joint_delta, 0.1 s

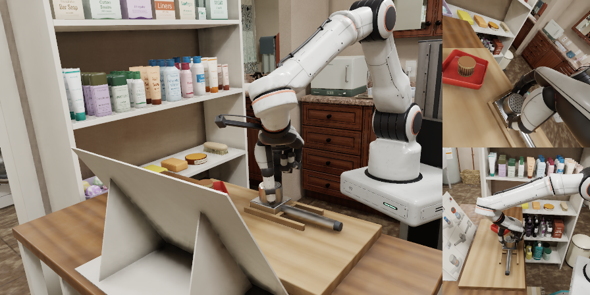R joints -18 27 88 -61 118 109, 546 49 82, 1 0 -100, -60 -80 0, 62, tips 16 24 176, 35 107 178, 9 107 178, -14 60 81, -31 58 73. Torso joints 432. Base. Camera 982 779 446, -37 -88 -28, -91 40 -6

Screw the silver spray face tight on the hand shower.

R500500500500501500520t505490500i499510500m500510500r500498507l501498507 B500500500
